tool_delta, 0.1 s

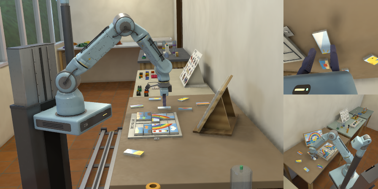R 104 495 1753, 0 100 0, 3 0 100, 41. Base. Camera 532, -1 25 97, 100 4 0

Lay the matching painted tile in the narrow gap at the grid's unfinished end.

R501500504 B500500500
